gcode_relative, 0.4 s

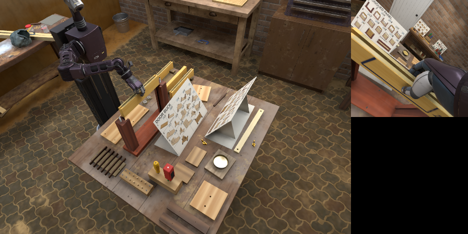R 616 -153 359, 1 0 -100, 100 -2 1, 19, tips 12 23 104, 20 55 105, 5 55 105, -8 33 49, -16 30 49. Base. Camera 1355 -767 1232, -40 50 -77, 83 55 -8

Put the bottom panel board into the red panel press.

G91 G1 X1.0 Y0.6 Z-13.5 A0.5 B0.2 C0.5 S4.3
